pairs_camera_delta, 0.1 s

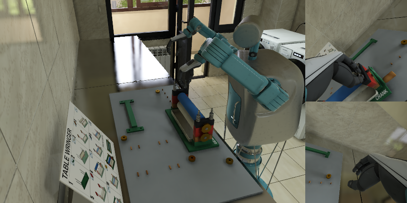R 136 -316 1460, -16 94 30, -97 -21 13, 29, tips 15 25 125, 21 68 125, 4 69 125. L 176 -99 1211, -1 88 48, 97 -11 23, 10, tips 15 -33 124, 21 -57 125, 4 -59 125. Base. Camera 713, -2 -87 -50

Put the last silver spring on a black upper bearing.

R: position x=+0 y=+0 z=+0 rotation rx=+0.1 ry=-0.1 rz=-0.1 grip=-1 thumb thumb_x=+0 thumb_y=+0 thumb_z=+0 index index_x=+0 index_y=-1 index_z=+0 middle middle_x=+0 middle_y=+0 middle_z=-1 | L: position x=+0 y=+4 z=+2 rotation rx=+0.1 ry=-0.1 rz=+0.1 grip=-10 thumb thumb_x=+1 thumb_y=-6 thumb_z=-2 index index_x=+0 index_y=+5 index_z=-2 middle middle_x=+0 middle_y=+2 middle_z=-1 | base forward=+0 left=+0 turn_left=+0.0
